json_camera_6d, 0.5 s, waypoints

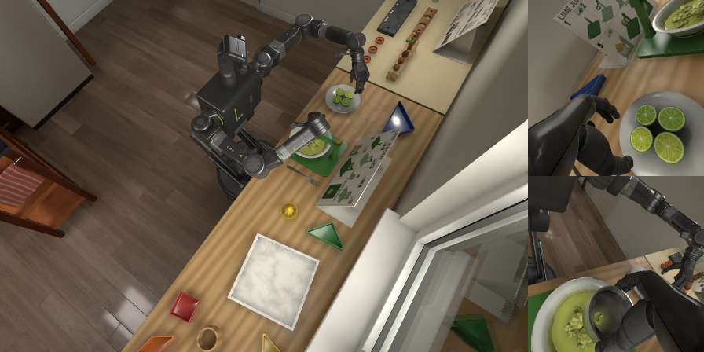R 224 -223 1411, 8 39 92, 3 -92 39, 85, tips 15 -4 125, 23 96 126, 6 97 126, -10 43 56, -22 42 51. L 476 -474 1570, 8 40 91, -29 -87 40, 62, tips 15 -8 124, 24 -85 125, 7 -86 125, -10 -40 66, -21 -40 60. Base. Camera 1387, -8 -39 -92
{"right": {"position": [0.224, -0.223, 1.411], "rotation": [-0.996, 0.008, 0.088, 0.028, -0.920, 0.391], "gripper": 0.085, "thumb": [0.015, -0.004, 0.125], "index": [0.023, 0.096, 0.126], "middle": [0.006, 0.097, 0.126], "ring": [-0.010, 0.043, 0.056], "little": [-0.022, 0.042, 0.051]}, "left": {"position": [0.476, -0.474, 1.570], "rotation": [-0.953, 0.301, -0.048, -0.294, -0.867, 0.403], "gripper": 0.062, "thumb": [0.015, -0.008, 0.124], "index": [0.024, -0.085, 0.125], "middle": [0.007, -0.086, 0.125], "ring": [-0.010, -0.040, 0.066], "little": [-0.021, -0.040, 0.060]}, "base": [0.000, 0.000, 0.000]}

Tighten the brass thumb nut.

{"right": {"position": [0.224, -0.227, 1.399], "rotation": [-0.996, 0.008, 0.085, 0.026, -0.921, 0.389], "gripper": 0.090, "thumb": [0.015, -0.006, 0.124], "index": [0.023, 0.099, 0.125], "middle": [0.006, 0.099, 0.126], "ring": [-0.011, 0.043, 0.056], "little": [-0.022, 0.042, 0.051]}, "left": {"position": [0.470, -0.450, 1.621], "rotation": [-0.939, 0.338, -0.064, -0.335, -0.854, 0.399], "gripper": 0.062, "thumb": [0.016, -0.009, 0.124], "index": [0.023, -0.085, 0.125], "middle": [0.007, -0.086, 0.125], "ring": [-0.010, -0.040, 0.066], "little": [-0.021, -0.040, 0.060]}, "base": [0.000, 0.000, 0.000]}
